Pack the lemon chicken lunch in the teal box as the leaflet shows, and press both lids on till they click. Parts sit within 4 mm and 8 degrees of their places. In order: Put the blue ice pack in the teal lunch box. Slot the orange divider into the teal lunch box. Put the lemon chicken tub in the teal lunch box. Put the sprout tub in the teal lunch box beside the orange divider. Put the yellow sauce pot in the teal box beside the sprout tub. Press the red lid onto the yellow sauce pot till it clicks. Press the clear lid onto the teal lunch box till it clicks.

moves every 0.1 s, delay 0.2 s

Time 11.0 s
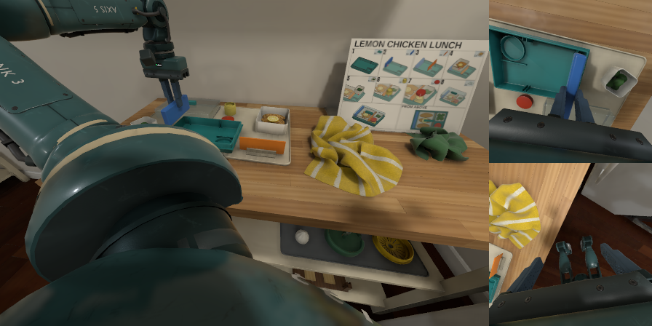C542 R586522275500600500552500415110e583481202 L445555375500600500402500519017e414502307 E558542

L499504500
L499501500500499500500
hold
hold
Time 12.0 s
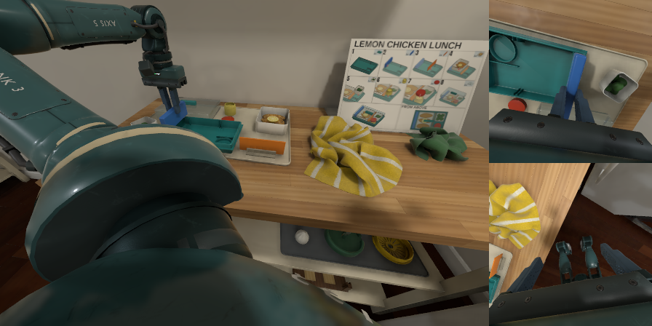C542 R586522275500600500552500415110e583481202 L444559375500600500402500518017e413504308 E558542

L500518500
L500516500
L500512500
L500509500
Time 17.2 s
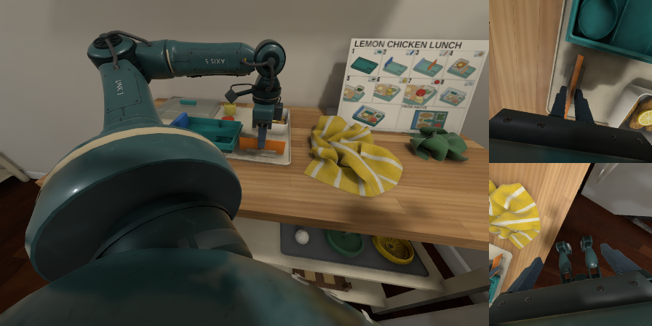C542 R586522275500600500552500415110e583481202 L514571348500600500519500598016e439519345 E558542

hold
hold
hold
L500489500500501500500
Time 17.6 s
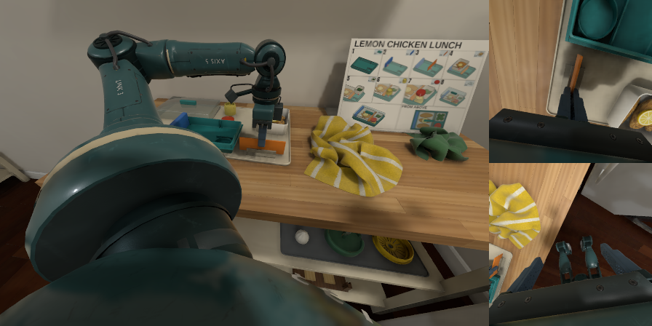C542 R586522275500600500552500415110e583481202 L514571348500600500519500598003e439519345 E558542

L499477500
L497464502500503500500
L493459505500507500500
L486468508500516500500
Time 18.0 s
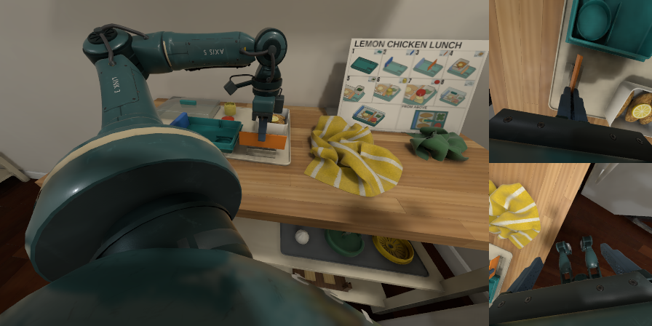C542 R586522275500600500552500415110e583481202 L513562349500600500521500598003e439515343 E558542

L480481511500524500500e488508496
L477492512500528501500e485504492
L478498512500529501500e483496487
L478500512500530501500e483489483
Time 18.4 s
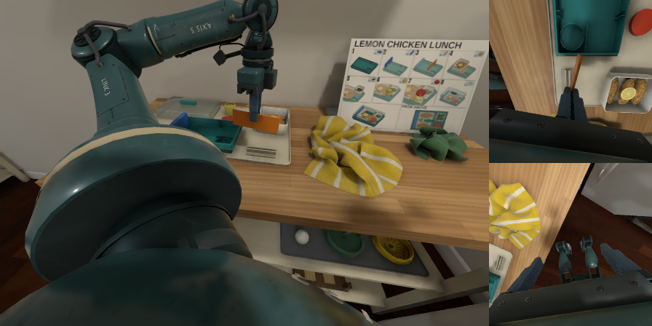C542 R586522275500600500552500415110e583481202 L506552353500600500551500586003e434516341 E558542

L477500512500530500500e484486481
L477500512500529500500e485495485
L478500512500529500500e488498488
L478500513500530500500e489497488
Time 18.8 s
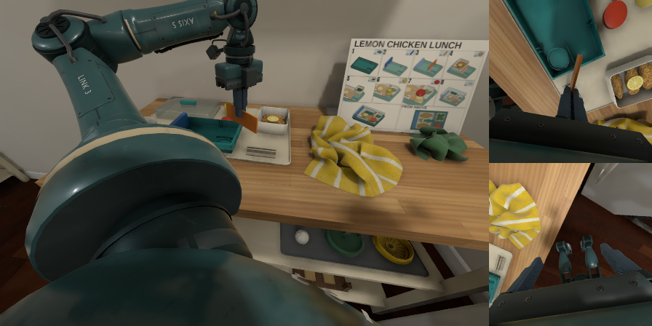C542 R586522276500600500552500415110e583481202 L496552358500600500583500556003e427513334 E558542

L478499512501530500500e489500489
L478500512501529501500
L478502512500529501500e491501491
L477508512500527501500e491495487
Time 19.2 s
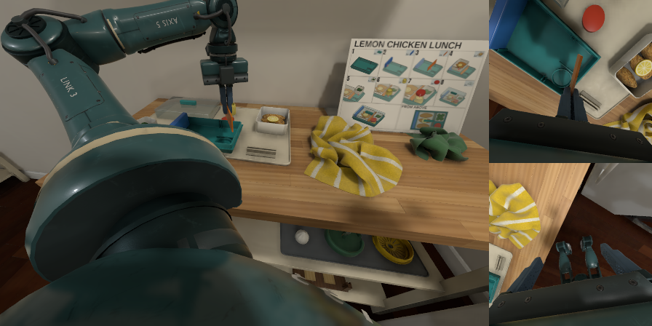C542 R586522275500600500552500415110e583481202 L486552364500600500599500515003e422513329 E558542

L477514512500524500500e490498487
L484516509500515500500e493503493
L492516505
L497511501
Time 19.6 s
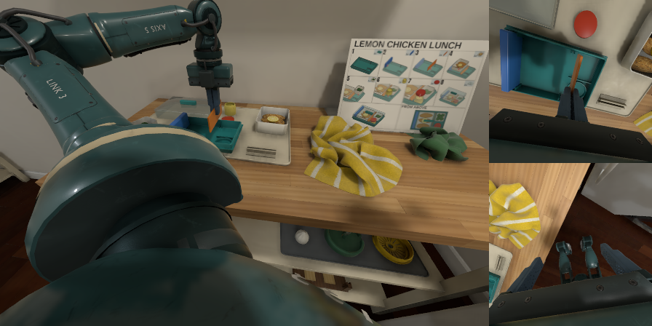C542 R586522275500600500552500415110e583481202 L477557368500600500598499482003e418513324 E558542

L499506500
hold
hold
hold
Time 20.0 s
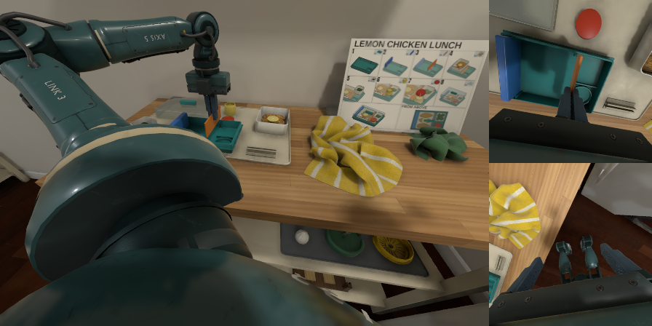C542 R586522275500600500552500415110e583481202 L476561369500600500598500482003e418514324 E558542

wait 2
L499504500500501500500
L498508499
L498513499
L499516500
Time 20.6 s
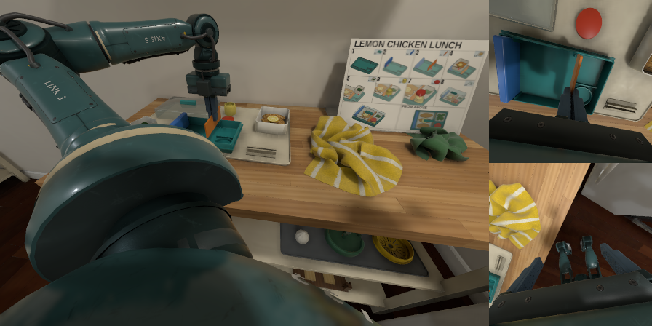C542 R586522275500600500552500415110e583481202 L476562369500600500598500481003e417514324 E558542

L500517500
L500515500
L500511500
L500507500
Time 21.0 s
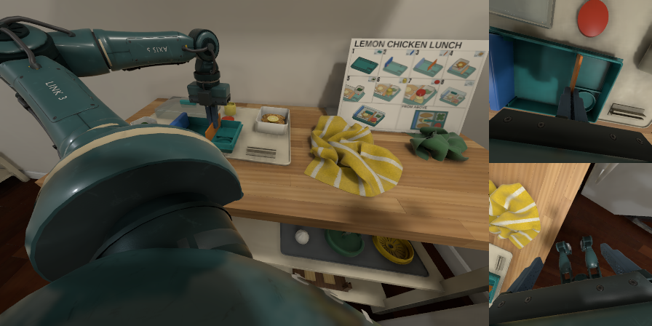C542 R586522275500600500552500415110e583481202 L476569369500600500598500481003e417514323 E558542

L500504500
L500502500
hold
hold
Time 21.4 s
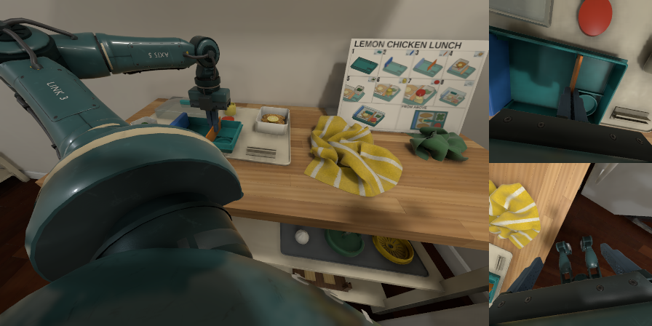C542 R586522275500600500552500415110e583481202 L476571369500600500598500481003e417514324 E558542

L500500500
hold
hold
hold
L500500500500500500511
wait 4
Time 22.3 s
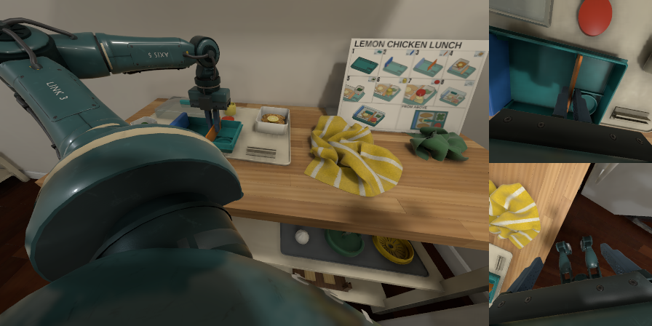C542 R586522275500600500552500415110e583481202 L476571369500600500598500481014e417514323 E558542

hold
L500488500
L502476500500499500500
L512471501500492500500
L523474503500484500503
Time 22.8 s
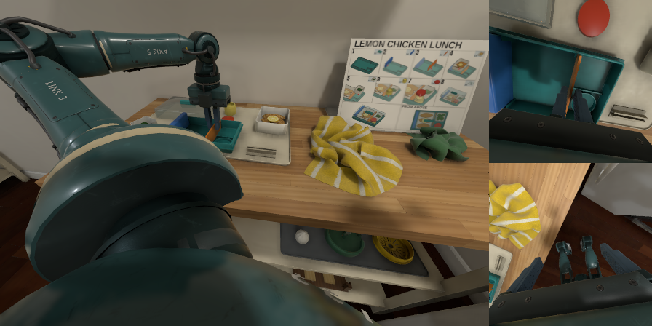C542 R586522275500600500552500415110e583481202 L476566369500600500598500482014e417514323 E558542

L529486503500476500500
L531497504500470500500
L531503504500468500500
L530504504500467500500e521504520
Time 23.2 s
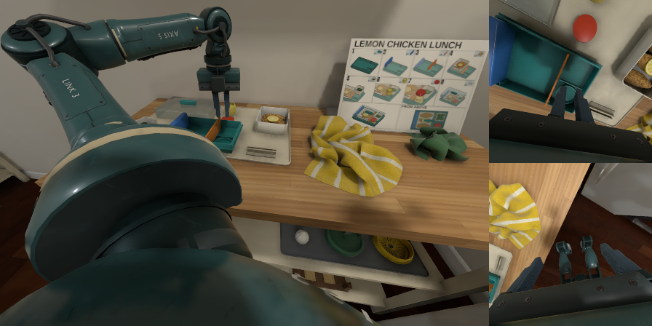C542 R586522275500600500552500415110e583481202 L487559370500600500599500515017e424515332 E558542

L529503504500468500500e522501518
L530503504500468499500e522497515
L530503504500468499500e523489511
L530503504501468500500
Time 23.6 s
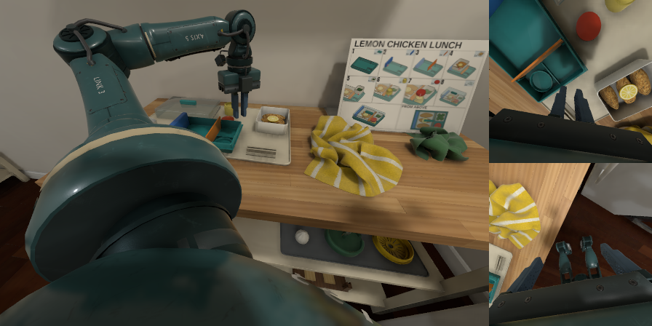C542 R586522275500600500552500415110e583481202 L501560372499600500581501559017e434515340 E558542

L530502504501468500500
L530502504501468499500
L531502505501472499500
L531502505501478499500
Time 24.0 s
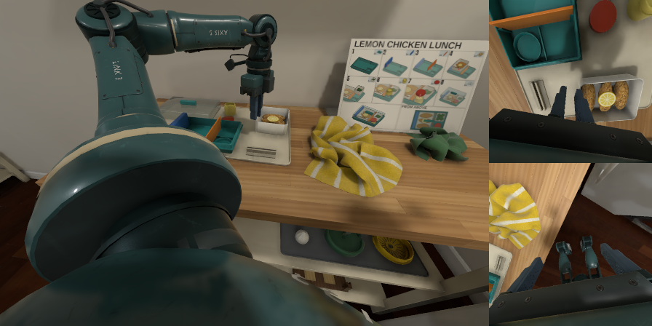C542 R586522275500600500552500415110e583481202 L514561373499600500545501590017e446506343 E558542

L525502503500487499500
L515501502500495499500
L507500501
hold
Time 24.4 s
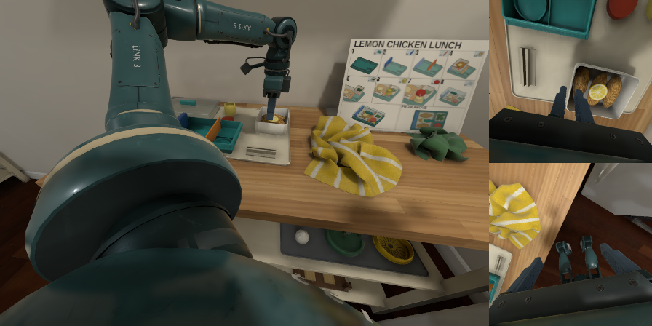C542 R586522275500600500552500415110e583481202 L524562375500600500524501597017e457500343 E558542

L501499500500500500500
hold
L500500500
hold
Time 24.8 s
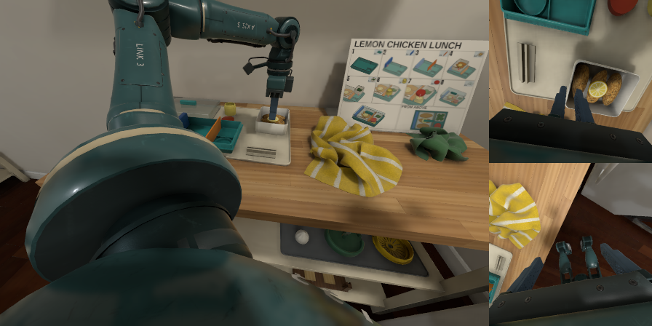C542 R586522275500600500552500415110e583481202 L525562375500600500524500597017e458500343 E558542

hold
L498505500501500499497
L498511499
L498514499501500499500
L499515500
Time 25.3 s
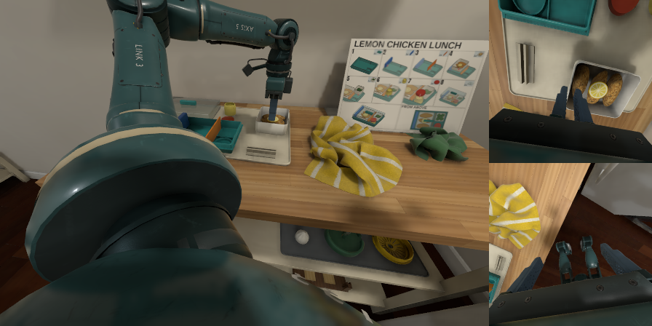C542 R586522275500600500552500415110e583481202 L524565374501600501524499597014e456501344 E558542

L499513500
L500509500
L500504500
hold
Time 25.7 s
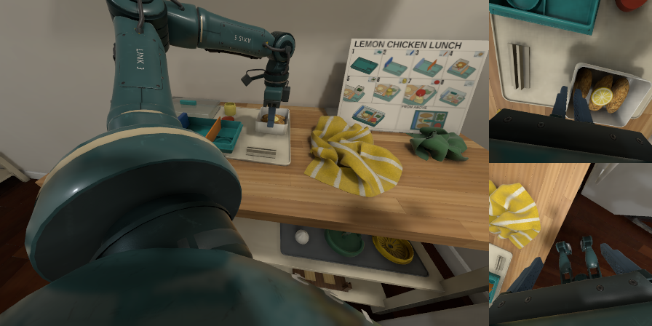C542 R586522275500600500552500415110e583481202 L524570374501600501524499597014e456503345 E558542

L500500500
L500500500500500500486
hold
hold
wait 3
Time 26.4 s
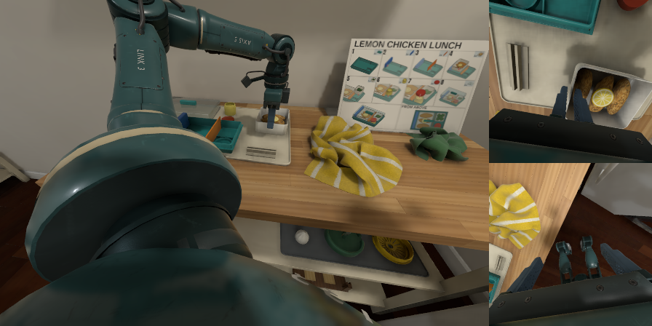C542 R586522275500600500552500415110e583481202 L524570375501600501524499597009e456503345 E558542

hold
hold
L500499499
L500490499
L500479500
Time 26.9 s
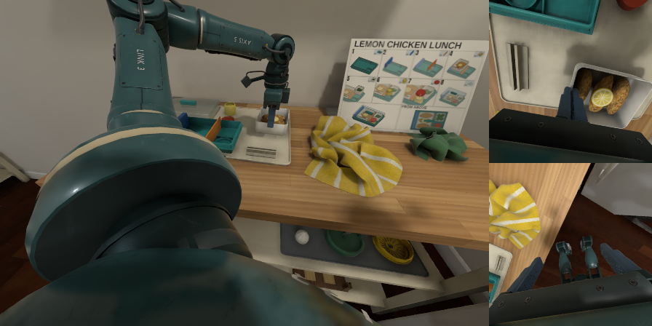C542 R586522275500600500552500415110e583481202 L524570374501600501524498597002e456503344 E558542

L498465500
L493457498
L478464493
L462477489
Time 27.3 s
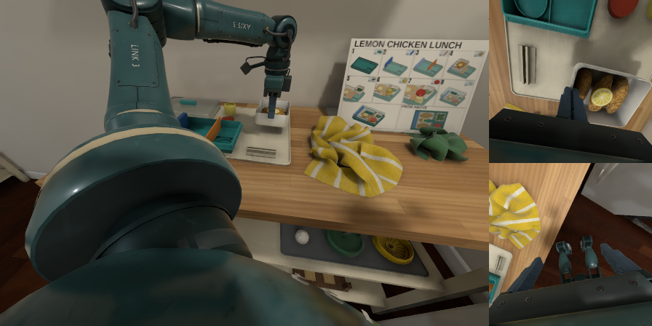C542 R586522275500600500552500415110e583481202 L523557374501600501524499597002e454499342 E558542

L454490487501499500500
L452496486e456512481
L451499486501499501500e459505474
L449499485e460504469
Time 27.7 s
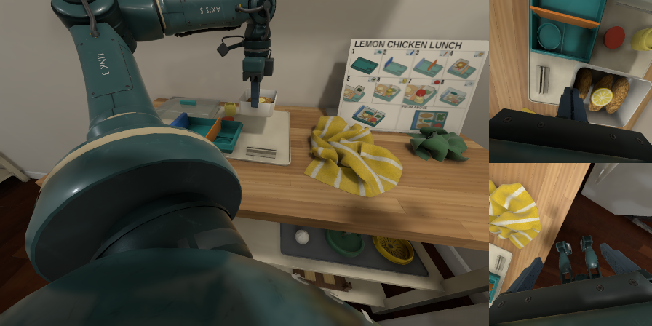C542 R586522275500600500552500415110e583481202 L504550369502600502522498597002e436504336 E558542

L449500485501499501500e462503464
L448500485501498501500
L448499485501498501500
L449499486501499501500e470509459
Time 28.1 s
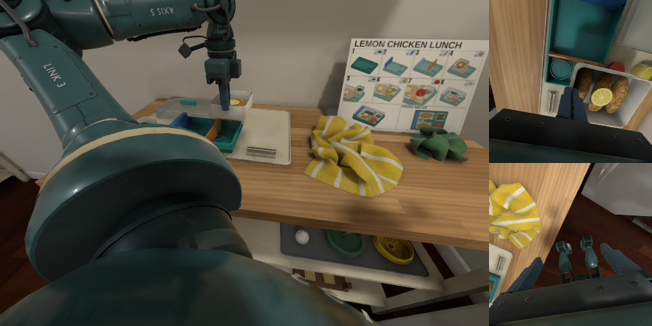C542 R586522275500600500552500415110e583481202 L482550362502600503520497598002e419506320 E558542

L453501487501499501500e475511463
L458504488
L470507492
L483509496
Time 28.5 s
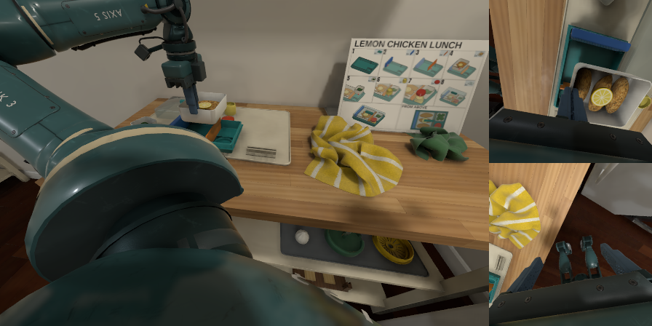C542 R586522275500600500552500415110e583481202 L462552356501600504518496598002e408510304 E558542

L493507498
L498504499
L499501500501500500500
hold
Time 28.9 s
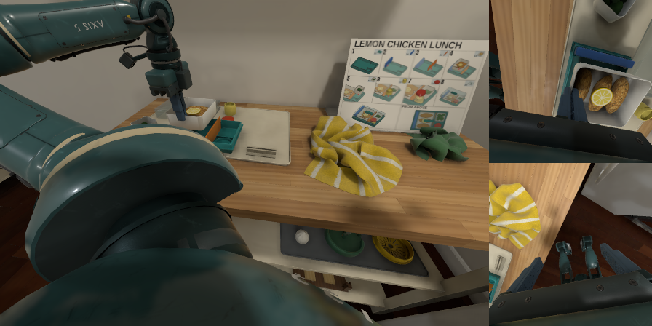C542 R586522275500600500552500415110e583481202 L457555355501600504518496598002e406511300 E558542

hold
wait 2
L500504500
L500508501
L499513501
